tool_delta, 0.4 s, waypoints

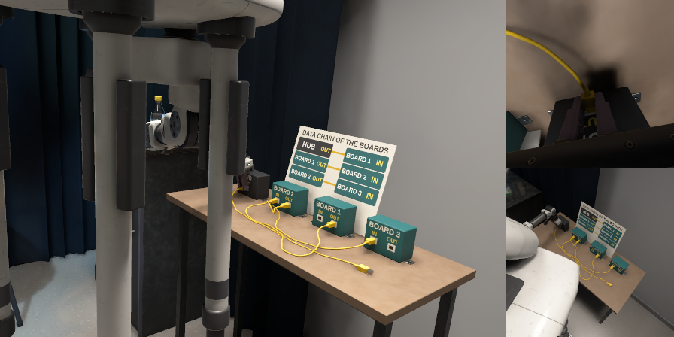R -5 457 1634, 21 96 17, -63 0 78, 16. Camera 499, 2 23 97, 100 -7 0

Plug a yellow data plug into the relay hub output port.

R502500499500500500515
